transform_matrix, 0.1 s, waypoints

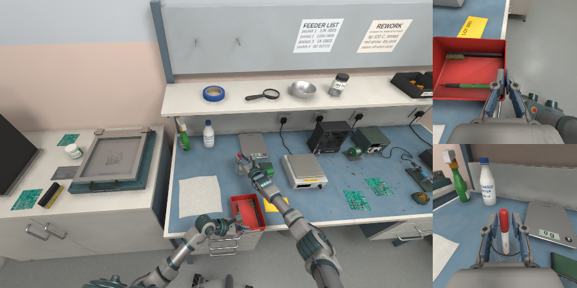R 729 4 121, 81 56 -17, 58 -81 5, 29. L 372 -63 52, 26 -78 -57, -95 -32 0, 2. Base. Camera 66 15 931, 67 13 -74, 19 -98 0
right matrix: 0.112 0.579 0.808 0.729 0.137 -0.814 0.565 0.004 0.984 0.047 -0.171 0.121; gripper: 0.029
left matrix: 0.184 -0.947 0.262 0.372 -0.544 -0.320 -0.775 -0.063 0.818 0.000 -0.575 0.052; gripper: 0.002
base: 0.000 0.000 0.000

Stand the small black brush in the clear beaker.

right matrix: 0.207 0.576 0.791 0.716 0.183 -0.817 0.547 -0.005 0.961 0.032 -0.274 0.123
left matrix: 0.186 -0.945 0.269 0.371 -0.542 -0.327 -0.774 -0.063 0.820 -0.002 -0.573 0.052; gripper: 0.000
